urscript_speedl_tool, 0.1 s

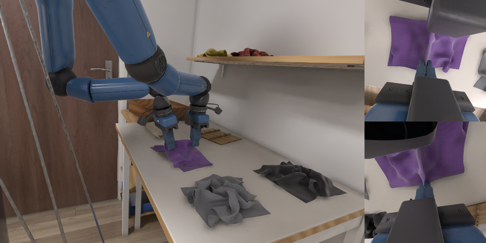R 73 289 791, 0 100 0, -50 0 87, 3. L -21 287 739, 24 96 13, 50 -1 -86, 6. Base. Camera 336, 2 25 97, 100 -8 0

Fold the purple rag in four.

speedl(in_tool([-0.008, 0.000, -0.070, 0.00, 0.00, 0.09]), a=5) # right
rq_move(249) # right
speedl(in_tool([0.026, -0.005, -0.083, -0.04, 0.03, 0.14]), a=5) # left
rq_move(235) # left
set_base([0.000, 0.000, 0.00])
